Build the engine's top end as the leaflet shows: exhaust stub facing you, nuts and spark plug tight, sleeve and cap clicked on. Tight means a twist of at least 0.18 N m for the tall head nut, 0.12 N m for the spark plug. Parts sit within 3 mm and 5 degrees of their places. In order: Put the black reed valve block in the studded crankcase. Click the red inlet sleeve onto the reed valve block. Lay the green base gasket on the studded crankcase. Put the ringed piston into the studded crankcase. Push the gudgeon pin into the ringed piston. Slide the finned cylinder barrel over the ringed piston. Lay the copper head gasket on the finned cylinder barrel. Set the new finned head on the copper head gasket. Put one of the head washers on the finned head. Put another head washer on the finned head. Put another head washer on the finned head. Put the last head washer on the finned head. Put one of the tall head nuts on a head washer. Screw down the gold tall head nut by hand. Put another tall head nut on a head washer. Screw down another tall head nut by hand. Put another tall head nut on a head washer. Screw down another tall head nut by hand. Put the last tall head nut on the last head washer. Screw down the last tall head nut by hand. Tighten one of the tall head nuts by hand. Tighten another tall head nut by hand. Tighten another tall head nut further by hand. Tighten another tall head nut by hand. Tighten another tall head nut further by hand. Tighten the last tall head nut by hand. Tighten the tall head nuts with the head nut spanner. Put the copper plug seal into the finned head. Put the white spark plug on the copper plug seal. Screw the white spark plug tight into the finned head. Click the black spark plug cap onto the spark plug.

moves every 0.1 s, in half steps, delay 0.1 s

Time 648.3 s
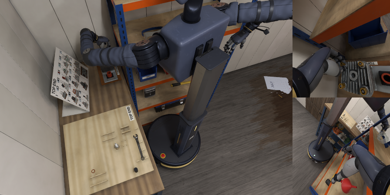C556 R646723493500600500412500452096t515488623i521606624m504606625r487607622l472604602e668623451 L420736517499600500430500428003t517464624i525445625m505448624r490460560l479461555e427670433

L502498502498542500500
hold
Lt498485495i497510497r500499499l500499498
hold
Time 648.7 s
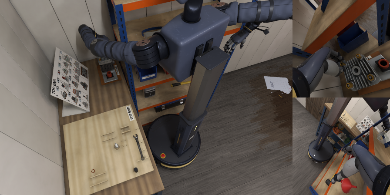C556 R646723494500600500412500452096t515488623i521606624m504606625r487607622l472604602e668623451 L420736517499600501407500463002t516464624i525445625m505448624r490459557l479460553e433668446

L502498502i497510496r500499499
Lt499490497i498506498m500503499
L502498502500498500500t500498500i500501500m500501500r500501500l500500501
Lt500501500i500499500m500499500r500501501
